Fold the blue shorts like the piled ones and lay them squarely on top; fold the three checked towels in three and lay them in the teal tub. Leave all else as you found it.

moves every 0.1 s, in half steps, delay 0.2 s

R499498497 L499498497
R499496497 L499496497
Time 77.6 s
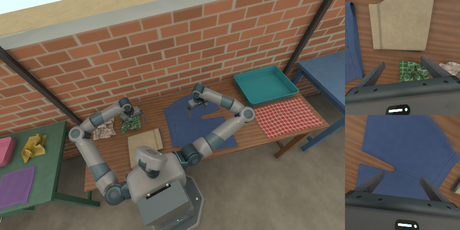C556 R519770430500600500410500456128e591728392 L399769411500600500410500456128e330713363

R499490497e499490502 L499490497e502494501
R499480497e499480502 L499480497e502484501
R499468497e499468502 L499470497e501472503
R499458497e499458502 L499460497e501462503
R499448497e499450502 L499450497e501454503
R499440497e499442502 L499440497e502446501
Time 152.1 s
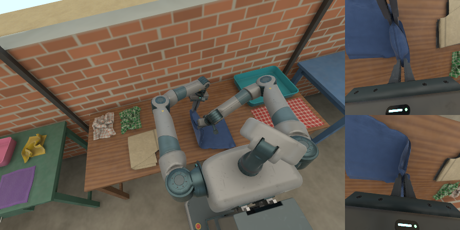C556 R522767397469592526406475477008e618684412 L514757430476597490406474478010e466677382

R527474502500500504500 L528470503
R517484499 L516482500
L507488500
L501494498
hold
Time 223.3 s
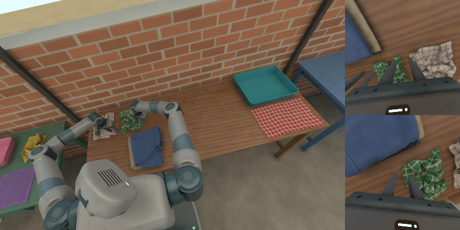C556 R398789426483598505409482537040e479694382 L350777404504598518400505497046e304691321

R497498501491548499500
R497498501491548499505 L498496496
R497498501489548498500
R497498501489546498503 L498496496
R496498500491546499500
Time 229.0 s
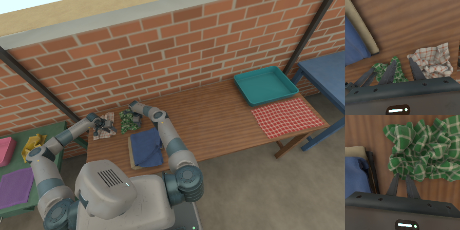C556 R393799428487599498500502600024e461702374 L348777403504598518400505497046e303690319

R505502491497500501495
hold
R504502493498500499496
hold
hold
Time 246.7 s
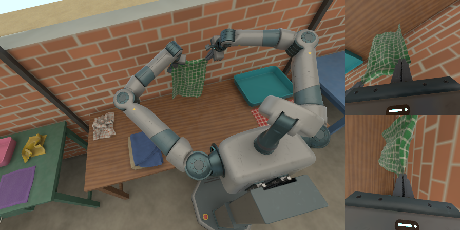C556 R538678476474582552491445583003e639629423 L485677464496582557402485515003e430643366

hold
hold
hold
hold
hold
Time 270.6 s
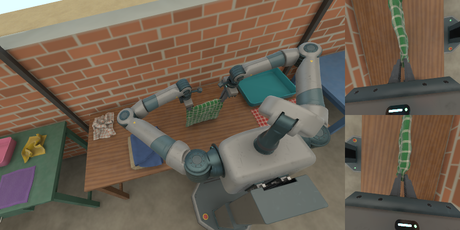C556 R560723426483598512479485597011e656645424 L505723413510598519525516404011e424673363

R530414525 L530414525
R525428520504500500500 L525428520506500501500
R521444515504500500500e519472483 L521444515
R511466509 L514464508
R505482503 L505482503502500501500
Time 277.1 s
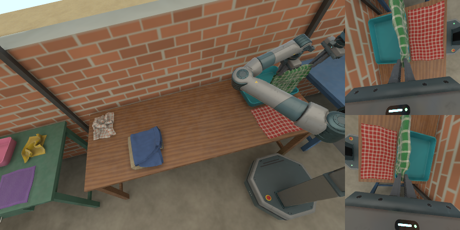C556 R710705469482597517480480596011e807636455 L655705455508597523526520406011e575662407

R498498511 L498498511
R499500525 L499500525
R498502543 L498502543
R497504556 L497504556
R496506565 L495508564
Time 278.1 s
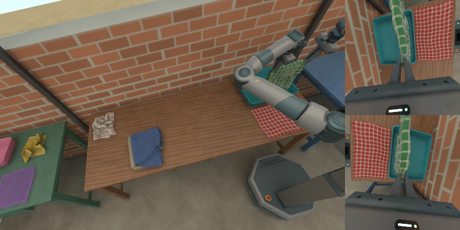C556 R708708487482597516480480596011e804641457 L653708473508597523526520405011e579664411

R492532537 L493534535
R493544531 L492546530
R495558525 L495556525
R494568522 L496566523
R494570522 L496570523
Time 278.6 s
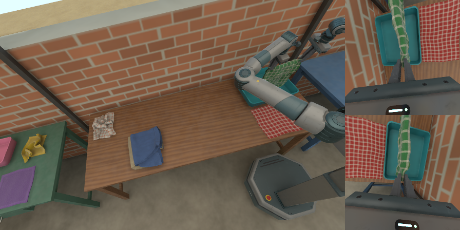C556 R707715494482597517480480596011e801645459 L652715480509597523526521406011e581669413

R495570525 L493570524
R493564528 L493564528
R493558531503500499500 L492558530
R492554537 L492554537
R490550541 L490550541502500501500
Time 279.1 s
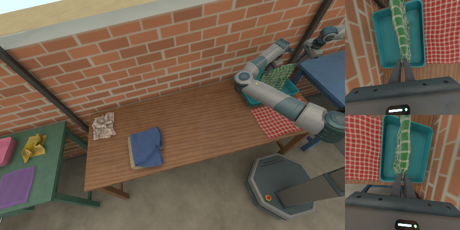C556 R706729499482597517480480596011e798653462 L650729486509597523526521406011e582677413

R490548545502500501500 L490550545
R489546547e471528510 L488546548
R489546549503502502500 L489546549503500499500
R489546549 L488546548
R489546549 L488548548504500500500
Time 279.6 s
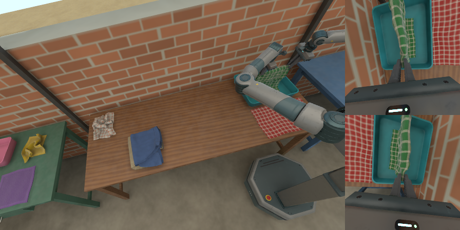C556 R703740509482597517480479596011e793659464 L648740496508597523525521406011e586682416

R489548547503500499500 L489548547
R487546546 L490548545
R490548545504500500500 L490548545503500502500
R490548545 L490548545
R490550545 L490548545504498500500
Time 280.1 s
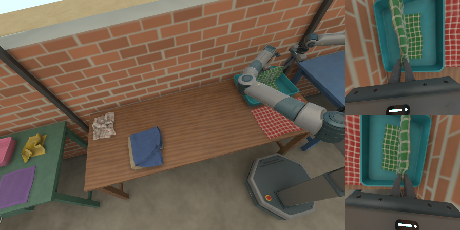C556 R701751520482596519480477595011e787666466 L645751507508596525525522406011e591687419

R490548545504500500500 L490548545504498500500
R488548544 L488548544
R489546542504500500500 L489546542503500502500
R491544539 L489544538503500502500
R492536533503502502500 L493536531
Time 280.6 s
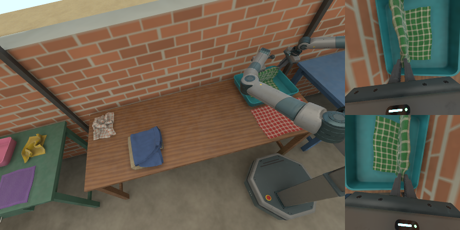C556 R699760528481596521480476595011e779674467 L643760515508596527526524406011e598691422

R495528525 L495528525
hold
R500506504503500499500 L497506505503500499500
hold
hold
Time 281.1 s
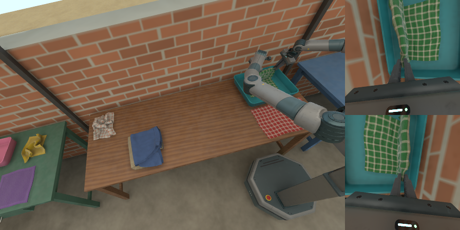C556 R698766534481596522482474595011e775678467 L642766520507596528526525407011e602694424

hold
hold
hold
hold
hold
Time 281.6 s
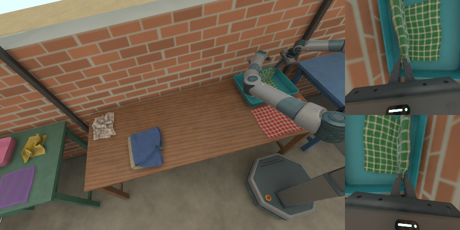C556 R697766534481596523481474595011e775678467 L642766520508596528526526407011e602694423

hold
hold
hold
hold
hold
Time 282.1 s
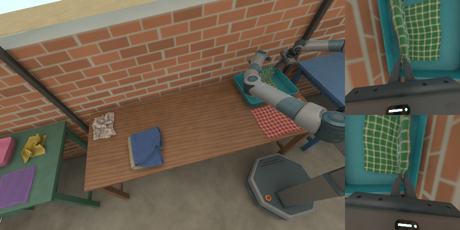C556 R697766534481596523481474595011e775678467 L642766520508596528526526407011e602694423

hold
hold
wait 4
R502502492 L502504492502500501500
R502508485502500501500 L504510486
R504518477503500502500 L504518477503500502500
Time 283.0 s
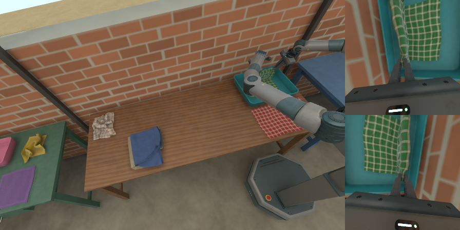C556 R698766533481596523481474595011e775678467 L642767520507596529526526407011e602694423

R506524471506500501500 L504524470506498501500
R507530465508502502500 L505530464508498502500
R506532462510502503500 L506532462511498502500
R506536459510502503500 L507534460511500502500
R506536459508500502500 L508536458509500501500
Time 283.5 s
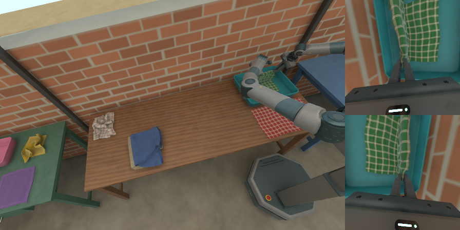C556 R698772528480594527482470594011e780680466 L643772515506594533526530408011e597698419

R506534459508500502500 L507536457509500501500
R507534457508500502500e514518496 L506534459508498502500
R507534457511502502500e517516494 L506534459510498503500
R507534457512502503500 L506532459511498502500
R507534457512502503500 L507534457512498503500
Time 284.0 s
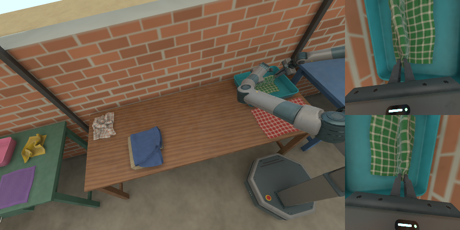C556 R700779521479592533483464592011e785683465 L644779507504592539527536411011e591703413

R506534459512502503500 L505534456512498503500
R506532459512502503500 L508534458512500503500
R507532457512502503500 L507532457512500503500
R507532457512502503500 L507532457512498503500
R507532457512502503500 L507530457512498503500
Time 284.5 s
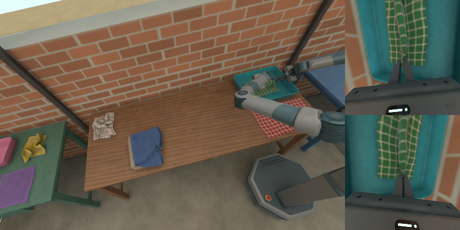C556 R701786513478588541485455588003e790689463 L646786499502589546527544414011e587710407

R506530459512502503500 L506530459512498503500
R506526462512502503500 L506526462512498503500
R504522465510502503500 L506522466511498502500
R504516474508500502500 L506516474508500502500
R503508483 L503510483
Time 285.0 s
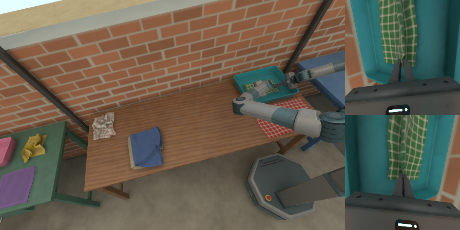C556 R702793504476584549488447584003e793697460 L647793491499584554527552419011e585717400

R502504492
R500500496502500501500
hold
hold
R501498498
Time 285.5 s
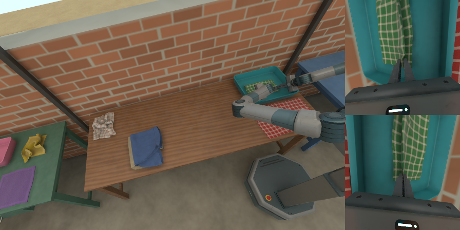C556 R702794503476583550488446583003e794700459 L647794489499583555527554420011e584718399

R502498497500500500512 L499496497502498501510
L500496496502498501504
R504496486498500499513e498492503 L503496488500500500517
R506494474497500498500 L506494474497502498500e493492500
R509486461492500498506 L509488461492502498517
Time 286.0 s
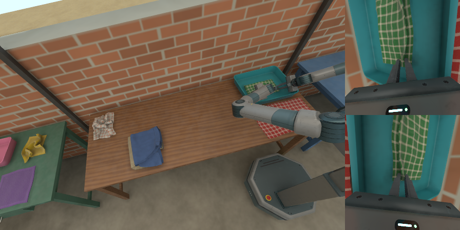C556 R703794502476583550488446583028e794700459 L647794489499583556527554420028e584719398

R511478453486498496500 L511476453486502496500
R510462455481498496506 L511462453480502495506
R509446461475496495500 L509446461475504495500
R507436469475496495503 L507436469475504495503
R505430475475496495500e501430514 L505432475477504496500
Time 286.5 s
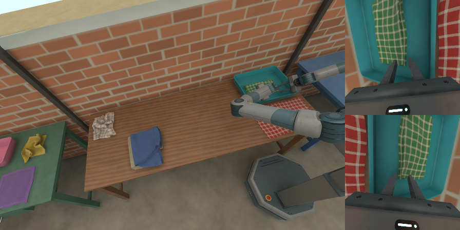C556 R705787494478589540485456589043e797694460 L649788480502589546527544414043e581714399

R504430477480496495503e499430513 L506430478480504495503
R504430477481498496500e498436511 L505430480481502496500
R504432477481498496503 L505432480481502496503
R505432480481498496500 L505432480481502496500
R504430481481498496503 L504430481481502496503
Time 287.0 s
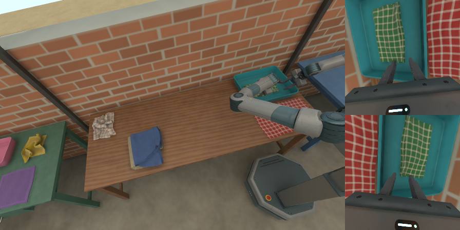C556 R706774490480594527482470594049e798680462 L650774476506594533526530408049e579704402

R503430483482498494500 L506430482481502496500
R502430485484496495503 L505430484483502497503
R503434488484496495500 L503432488484504495500
R502440489486498496500 L502440489486502496500
R501450494488498497500 L501450494488502497500
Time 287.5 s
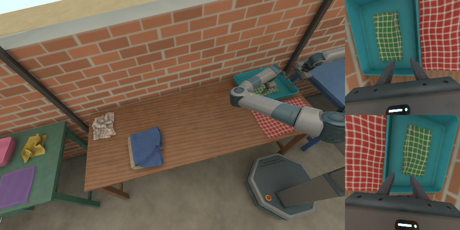C556 R706762487482597516480480596055e798671463 L651762474509597522526520405055e578695406

R501464494 L501466494
L501480498
hold
hold
hold
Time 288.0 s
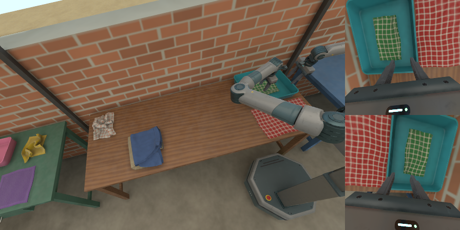C556 R706755486483598511479486597055e799667463 L651755473510598517525514404055e579691407

R501498487497506501500 L499498497498506499500
R502500473497512501500 L499498497497512501500
R502500453496522502500e505498499 L499498497496522502500
R502502438496528502503 L502500497495528504500
R502502427494534503500 L502502497495534504500
R500504418494536503500 L501504494494538503500
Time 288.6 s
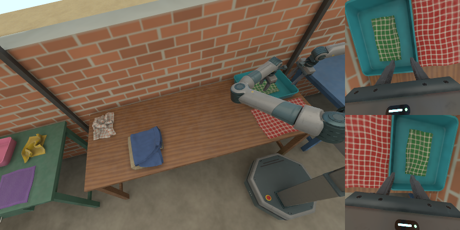C556 R707755482483598510486487598056e799666463 L651755473511598515518513402055e579690408

R497506415494538503500 L500506496494540503500
R495508414494538503500 L501506494494542503500
R492510412494538503500e485514505 L501508494494542503500
R491510413494538503500e483518506 L502510492494542503503
R489512412494538503500e473522507 L502512492494540503500
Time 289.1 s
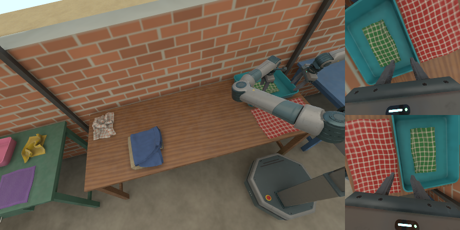C556 R706756466484598511512491599058e799669463 L651756472511599507490508401055e581690410

R488512414491540504500 L501512491492540505500
R486514413491540504500 L501514491494540506500
R485514415492540505500 L503514490495540504500
R484516416494538503500 L504516489495540504500
R483518415496540502500 L503516488496540502500
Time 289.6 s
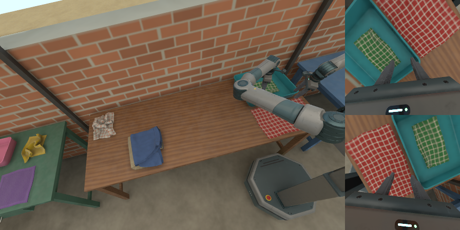C556 R704759449484598510539497592058e794675464 L651759471509600499462503407058e584690413

R482520417496540502500e439546505 L506520485498542503500
R478524415499540502500 L510522483501542503500
R476528416501540503500 L517528480501542503500
R474534415502542501500 L520532475502542501500
R471538415503542502500 L526536471502542501500
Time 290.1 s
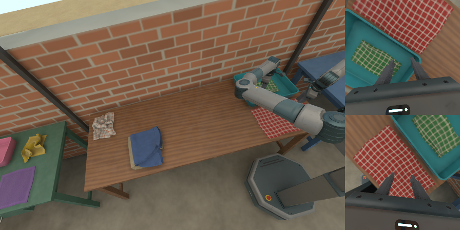C556 R700763432485598512562500578058e781685465 L653763469506600495437500422058e586691414

R467540415502542501500e396584483 L530540469503540502500
R464544416502542501500e396586476 L534544467503540502500
R461548417502542501500 L538548464503540502500
R461552417503542502500 L540550461502542501500
R459554416503542502500e397580455 L543552458502542501500
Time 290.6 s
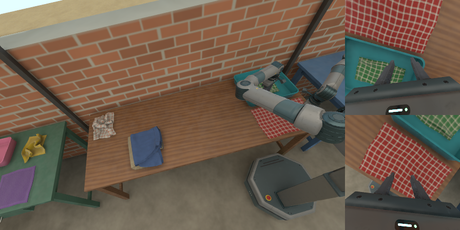C556 R694772415489598517582499557058e760703461 L658772463504600495418501443058e589695415

R459552420503540502500e395560454 L543552458502540501500
R459550427502536501500e398534460 L542550460502536501500
R467544438502530501500e413516470 L535544465502530501500
R475534452501524503500e436512474 L528534472502524501500
R485520470 L517522482502516501500
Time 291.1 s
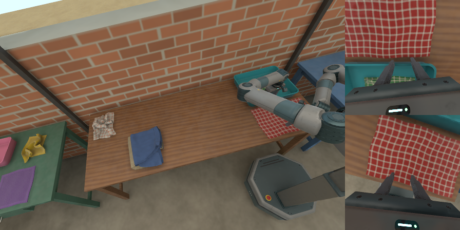C556 R686783400494597521595499532058e739715452 L666782456502600496405500468058e594701416

L512510491
R500502493500502500500
hold
L501498498
hold
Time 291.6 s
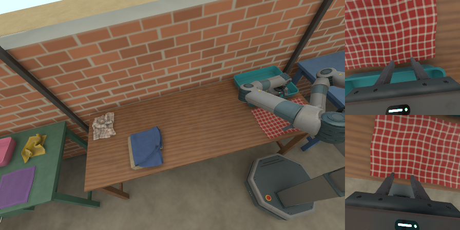C556 R683786395495597522597500523058e733717449 L669786453501600497403500477058e595703416

hold
hold
R502500501
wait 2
R503498499
hold
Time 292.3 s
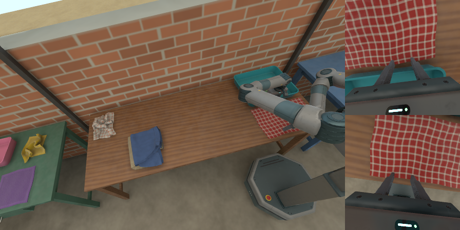C556 R683786395495597522597500523058e734717449 L669786453501600496403500477058e595703416

hold
R503506499 L503504499
R502514501 L502512501
R502526504498500499500 L503524502
R504532505 L503532502
R504540505 L503540502
R502542504497500501500 L504542500
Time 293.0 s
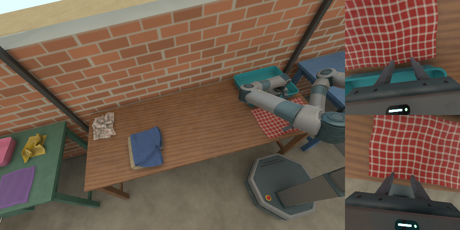C556 R683790396495598522597499523058e735718449 L669789453501600496403500477058e596704416

R503542502 L504544500
R502540501 L503540499
R503532499 L502534501
R501526498 L501526498
Re503500499 L501516498
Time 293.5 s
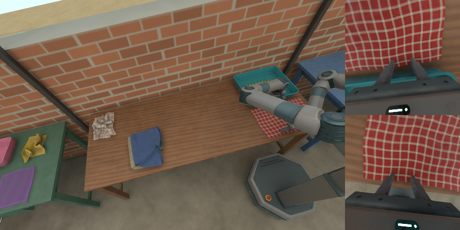C556 R683798397495598520597500523058e739722448 L670797454501600496403500477058e598709415

hold
L501506498500500500497
hold
hold
hold
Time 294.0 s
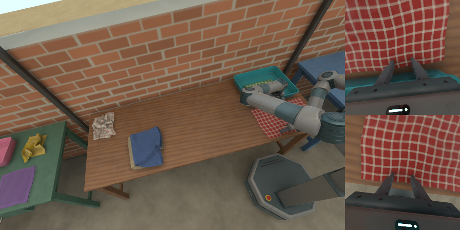C556 R683799397495598521597500523058e739722448 L670799454501600497403500477055e598710415

hold
hold
R501508498500500500493 L501506498500500500497
hold
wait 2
R501508498500500500496 L499506497498500499494
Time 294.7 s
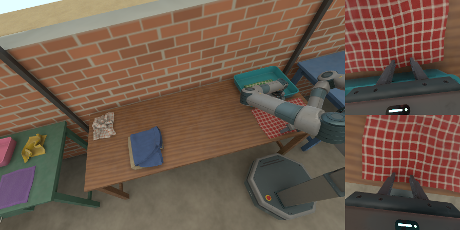C556 R683799396495598521597500523051e739722448 L670799454501600497403500477053e599710415

hold
hold
hold
R503508499500500500494 L499504497500500500495
hold
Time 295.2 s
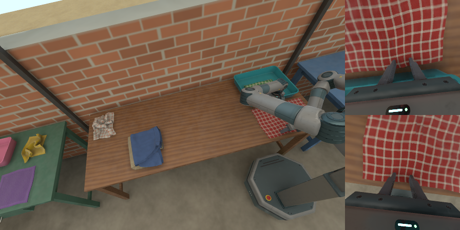C556 R683799396495598521597500523042e738722448 L670799454501600497403500477042e598710415

hold
hold
R503508499500500500495 L499504497500500500495
hold
hold
hold
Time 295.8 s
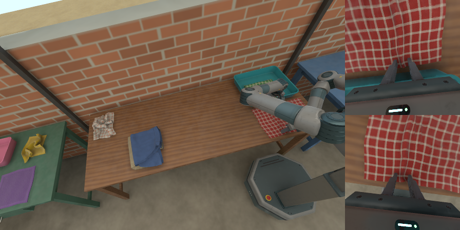C556 R683799396495598521597500523038e739722448 L670799454501600497403500477037e598710415

R501508498500500500495 L501504498498500499495
hold
hold
hold
R503506499500500500494 L501504498500500500495
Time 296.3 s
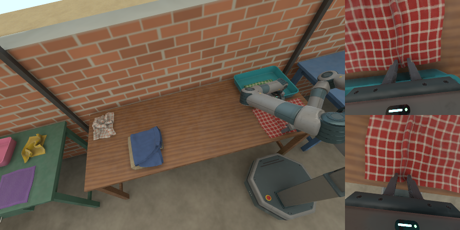C556 R683799396495598521597500523033e739722448 L670799454501600497403500477033e598710415

hold
hold
hold
R501506498500500500496 L501504498500500500495
hold
hold
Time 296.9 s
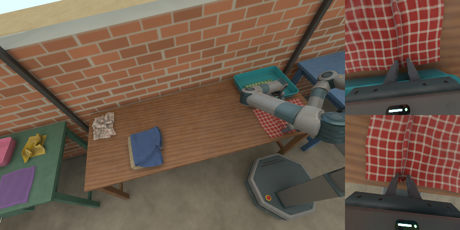C556 R683799397495598521597500523024e739722448 L670799454501600497403500477023e598710415

hold
R501506498500500500494 L499504497500500500495
hold
hold
hold
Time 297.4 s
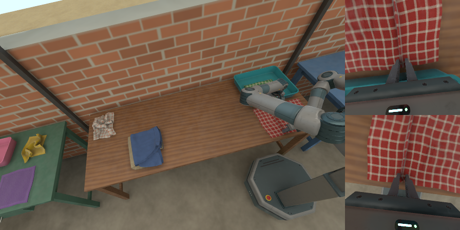C556 R683799397495598521597500523018e738722448 L670799454501600497403500477019e598710415

R504506498500500500495 L499504497499500502494
hold
hold
hold
R504506498498500499495 L501504498498500499496
hold
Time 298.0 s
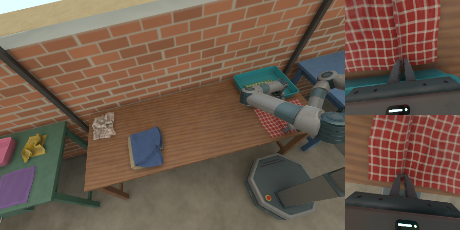C556 R683799397495598521597500524014e739722448 L670799454501600497403500477013e598710415

R501506498
hold
L499504497500500500495
hold
L499502497
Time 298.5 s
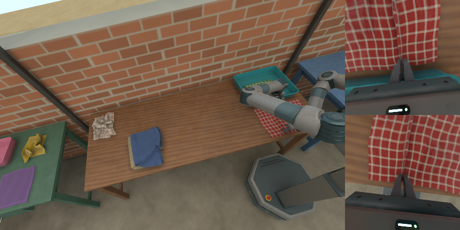C556 R683799396495598520597500524009e739722448 L670799454501600497403500477003e598710415

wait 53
R501500498 L501498498
R504494498 L501492498
R504486498500500500495 L502482497
R504476498 L504472498
R505468496 L504464498
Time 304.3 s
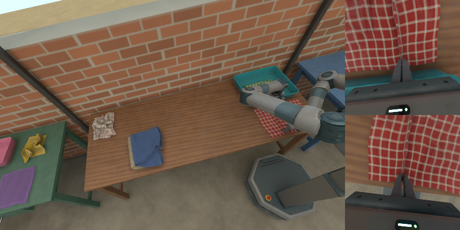C556 R684798397495598520597500524003e739721448 L670799454501600496403500477003e598709415

R505464496 L505460499
R505462496 L504460498
R505460496 L505460499
R506460497e494478510 L505460499
R506462497e494478510 L506460497
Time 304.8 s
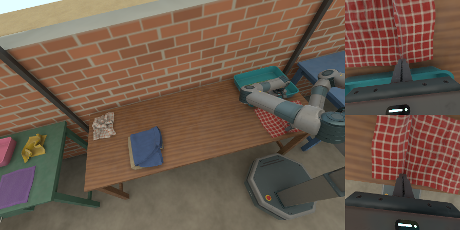C556 R684792396495598520597500524003e738719449 L670791454501600496403500477003e597705416

R505462496e494478510 L506462497
R506466497e498480511 L505464496
R506470497 L504470498
R505476496 L504476498
hold
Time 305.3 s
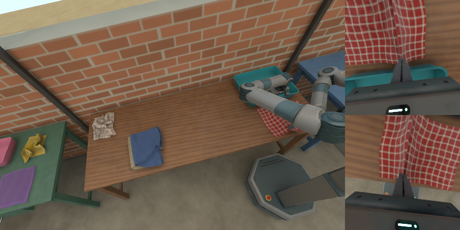C556 R685784396495598520597500524003e737715451 L671784453501600497403500477003e596702417

hold
hold
R503498499
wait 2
R504486498 L504484500
R505470496e487464513 L507468500
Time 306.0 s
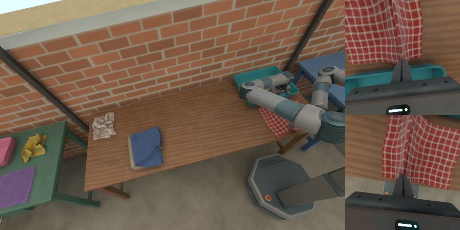C556 R685783396495598520597500524003e736714451 L672783453501600496403500477003e596701418

R508448495e476436521 L513446498
R509432496e473426521 L515430498
R512418495e477420523 L517418499
R514410496e476402525 L518410497497500501500
R516406496e477398523 L519406500
